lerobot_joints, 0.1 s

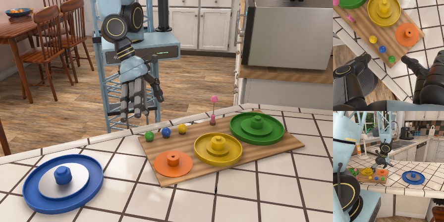R joints 34 19 27 141 73 15 -42, 543 31 972, 33 35 -88, 78 -62 5, 83, tips 0 -60 176, 30 125 157, 0 46 178, -30 125 157. Torso joints 527. Camera 1390 -89 1455, -84 17 -51, 21 98 -2
{"j1.pos": 34.0, "j2.pos": 19.4, "j3.pos": 27.0, "j4.pos": 141.5, "j5.pos": 72.9, "j6.pos": 15.3, "j7.pos": -42.2, "grip.pos": 54, "thumb_x.pos": 0.0, "thumb_y.pos": -60.2, "thumb_z.pos": 175.9, "index_x.pos": 30.3, "index_y.pos": 124.8, "index_z.pos": 157.0, "middle_x.pos": 0.0, "middle_y.pos": 46.0, "middle_z.pos": 178.0, "ring_x.pos": -30.3, "ring_y.pos": 124.8, "ring_z.pos": 157.0, "t1.pos": 527.0}

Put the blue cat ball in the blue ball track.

{"j1.pos": 26.8, "j2.pos": 21.0, "j3.pos": 24.1, "j4.pos": 140.2, "j5.pos": 62.0, "j6.pos": 11.9, "j7.pos": -28.2, "grip.pos": 42, "thumb_x.pos": 0.0, "thumb_y.pos": -50.2, "thumb_z.pos": 175.9, "index_x.pos": 30.3, "index_y.pos": 125.0, "index_z.pos": 156.9, "middle_x.pos": 0.0, "middle_y.pos": 34.0, "middle_z.pos": 178.0, "ring_x.pos": -30.3, "ring_y.pos": 125.0, "ring_z.pos": 156.9, "t1.pos": 527.4}
